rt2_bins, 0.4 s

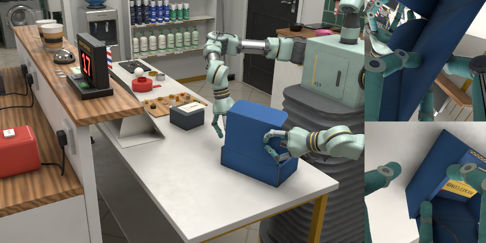R 483 -93 865, -10 28 -96, -37 88 29, 64, tips 0 -42 147, 32 20 146, -34 22 147. L 486 126 935, 34 -88 -34, 36 45 -82, 11, tips 0 16 142, 12 -7 142, -10 -4 140. Base. Camera 1263 982 1531, -43 -80 -42, -88 47 0

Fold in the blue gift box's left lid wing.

0 128 128 128 128 128 128 114 128 128 128 131 129 128 127 127 128 129 128 128 128 128 128 255 128 121 125 120 133 122 135 133 123 128 128 128
